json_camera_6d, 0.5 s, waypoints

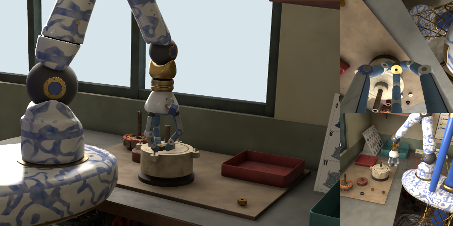R -24 87 1344, -3 98 19, -98 -7 19, 19, tips 0 -18 146, 16 8 146, -14 8 146. Base. Camera 473, 3 -98 -19
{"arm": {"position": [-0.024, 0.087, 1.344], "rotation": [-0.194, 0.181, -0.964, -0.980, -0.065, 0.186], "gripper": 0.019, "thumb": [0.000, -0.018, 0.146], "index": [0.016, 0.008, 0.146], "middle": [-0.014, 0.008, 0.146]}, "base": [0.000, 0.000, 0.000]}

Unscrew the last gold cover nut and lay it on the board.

{"arm": {"position": [0.048, 0.136, 1.299], "rotation": [-0.938, 0.038, -0.346, -0.347, -0.188, 0.919], "gripper": 0.003, "thumb": [0.000, -0.006, 0.140], "index": [0.000, -0.001, 0.137], "middle": [0.000, 0.000, 0.138]}, "base": [0.000, 0.000, 0.000]}
